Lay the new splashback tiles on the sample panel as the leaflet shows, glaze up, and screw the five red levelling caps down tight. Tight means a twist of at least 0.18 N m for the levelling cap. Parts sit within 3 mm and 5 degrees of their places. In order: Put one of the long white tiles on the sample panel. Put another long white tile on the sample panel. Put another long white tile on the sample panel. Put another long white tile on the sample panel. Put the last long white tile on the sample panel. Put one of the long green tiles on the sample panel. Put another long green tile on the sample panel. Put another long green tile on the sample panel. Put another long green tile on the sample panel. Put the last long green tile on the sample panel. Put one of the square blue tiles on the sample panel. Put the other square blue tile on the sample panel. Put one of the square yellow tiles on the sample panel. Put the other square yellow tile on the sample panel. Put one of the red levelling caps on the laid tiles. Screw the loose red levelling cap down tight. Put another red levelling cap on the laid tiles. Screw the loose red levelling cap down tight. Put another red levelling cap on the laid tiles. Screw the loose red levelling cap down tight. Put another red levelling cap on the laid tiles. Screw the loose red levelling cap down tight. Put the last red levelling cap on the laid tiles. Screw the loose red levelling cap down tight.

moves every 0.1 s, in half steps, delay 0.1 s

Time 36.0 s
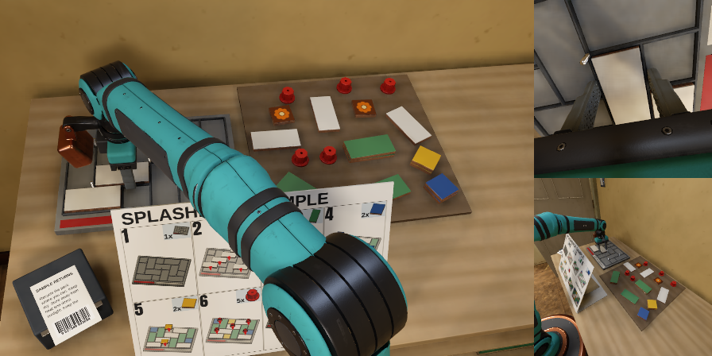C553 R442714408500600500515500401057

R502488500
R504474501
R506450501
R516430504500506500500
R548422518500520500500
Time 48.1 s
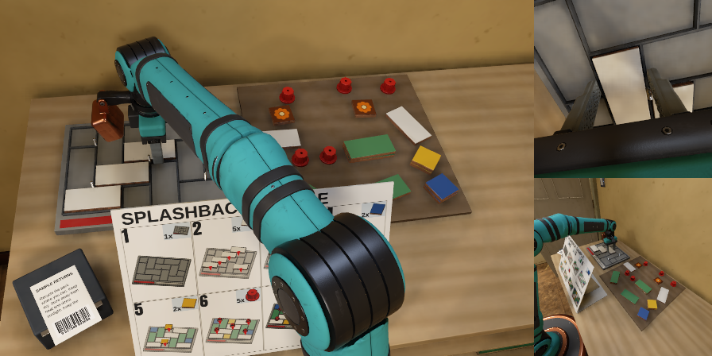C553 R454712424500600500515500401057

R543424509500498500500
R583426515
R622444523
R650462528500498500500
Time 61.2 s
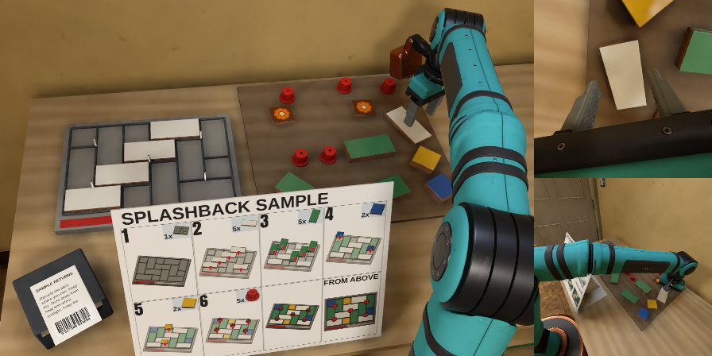C553 R597707449500600500417500444057

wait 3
R497496498
hold
hold
R497496498
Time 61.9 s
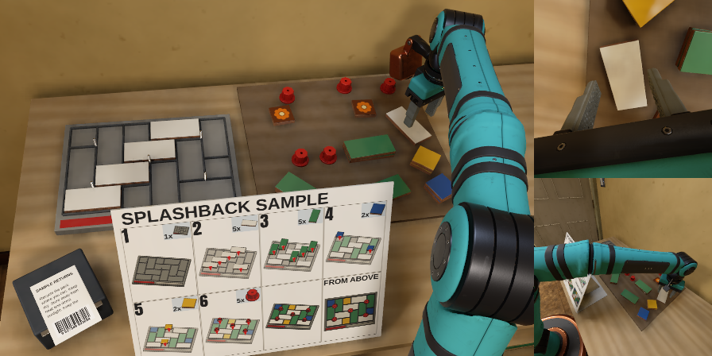C553 R597707449500600500417500444057

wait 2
R498506496500502500500
R498518496500504500500
R498532496500506500500
R498540499
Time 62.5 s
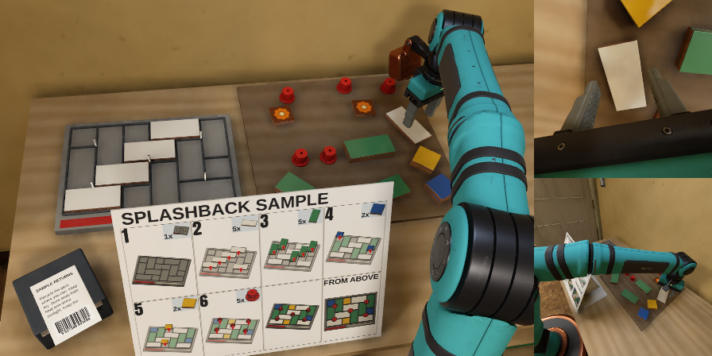C553 R597708449500600500416500445057

R498538499
R499534497
R499522497
R499514497
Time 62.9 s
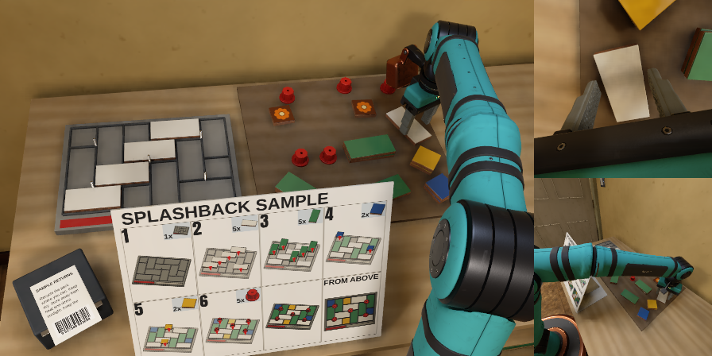C553 R597715449500600500415500447057

hold
R499502497
hold
R499498497500500500483
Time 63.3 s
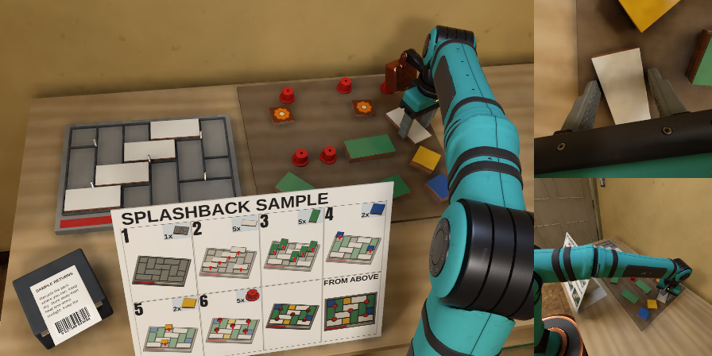C553 R597716449500600500415500447057

hold
hold
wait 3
R498482499
R498468499
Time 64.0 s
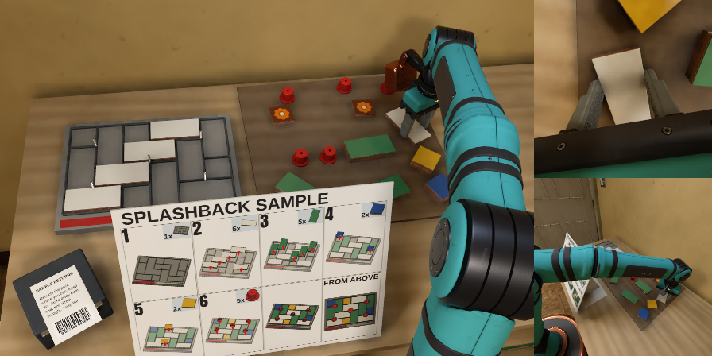C553 R597716449500600500415500447049

R498448499
R499434497
R499434497
R499444497
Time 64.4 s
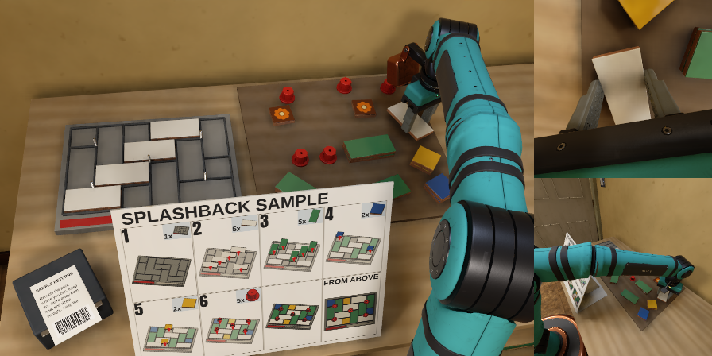C553 R597709449500600500415500447049

R499464497
hold
hold
hold
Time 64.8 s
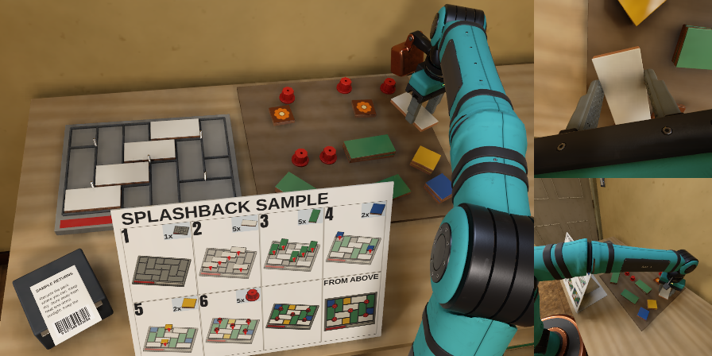C553 R597704449500600500415500447049

hold
R493488496
R485480493500496500500
R465472485500490500500
R442470473500482500500
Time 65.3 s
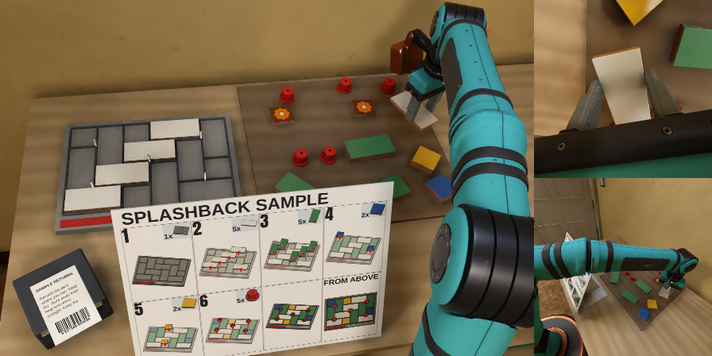C553 R595702448500600500416500445049

R410474458500474500500
R383478448500466500500
R359486438500460503500
R345490433500454503500
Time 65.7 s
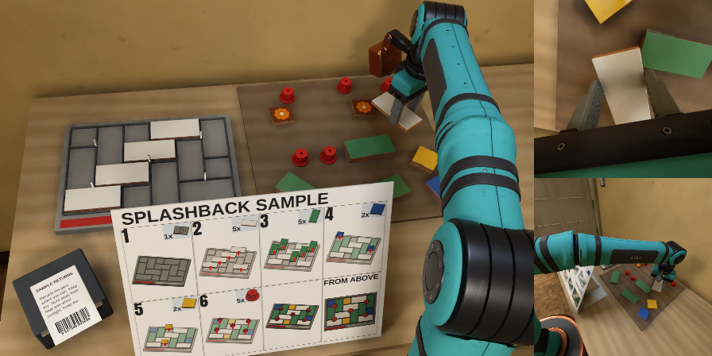C553 R580699442500600500426500433049

R340494430500452503500
R337494427500452503500
R336496427500452503500
R335496426498452504500
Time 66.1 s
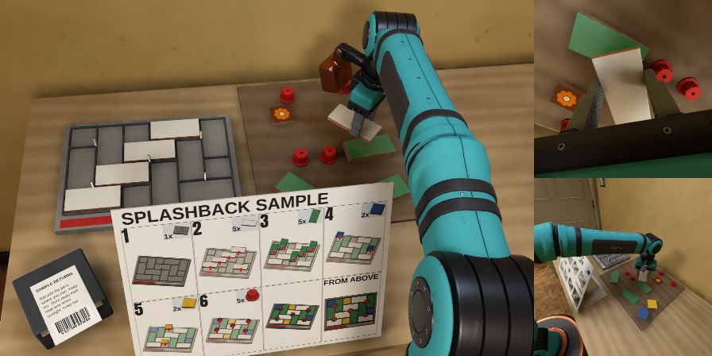C553 R555699431499600500446499416049

R335496426498450504500
R335496427497450504500
R334496426499450503500
R336498427499452503500
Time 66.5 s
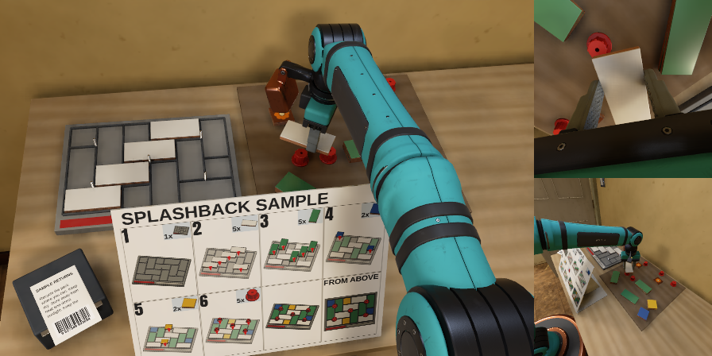C553 R530699420499600498469498405049

R336498427499452503500
R335498428499452502500
R341504430498452502500
R351510433498454502500
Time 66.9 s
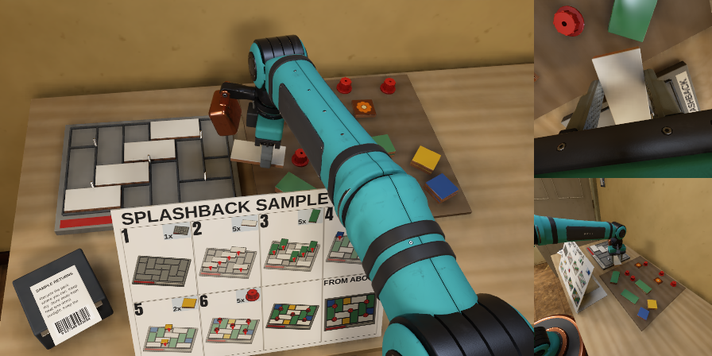C553 R505699410499600498495498400049

R373520443498462502500
R398530455498470502500
R434534470498480502500
R462532482
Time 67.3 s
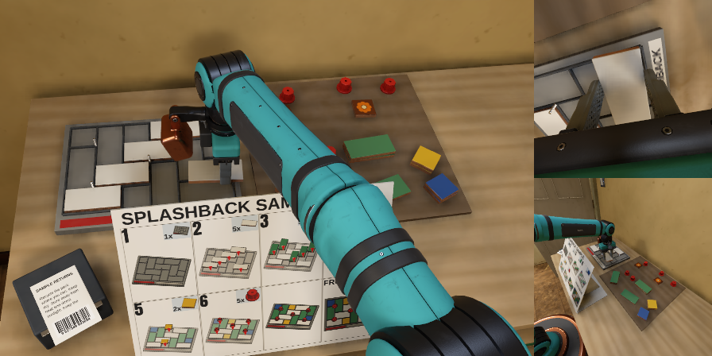C553 R487703402499600497513497401049

R483522490
hold
hold
hold
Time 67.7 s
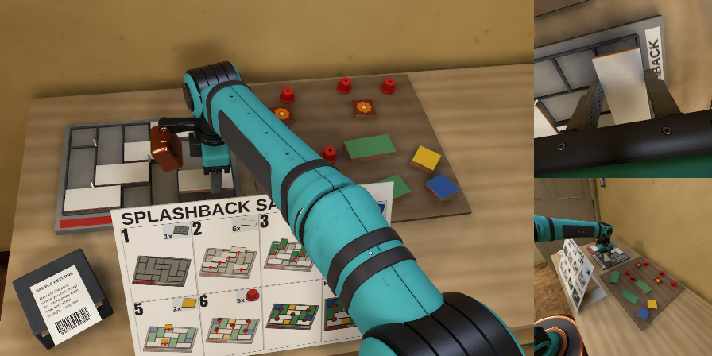C553 R485706401499600496515496401049

hold
hold
hold
R502498500
R504498501
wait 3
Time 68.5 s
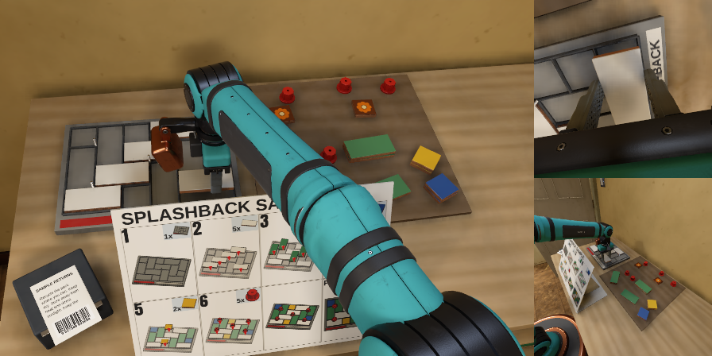C553 R485706401499600496515496401049

hold
R500506498
R501516496
R501528496
R501532496
R501530496
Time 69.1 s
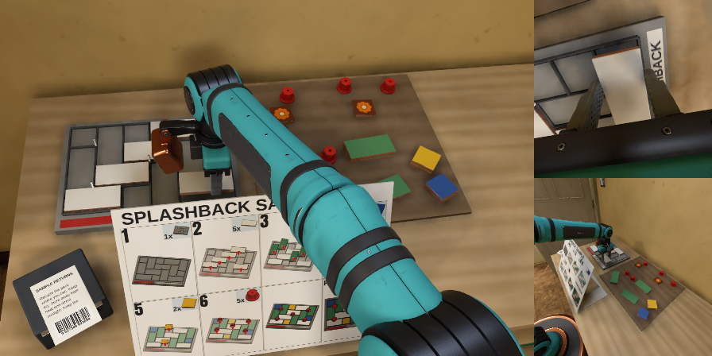C553 R485709401499600496515496401049

R500522498
R502514500
R502508500502500500500
R504504501504500499500
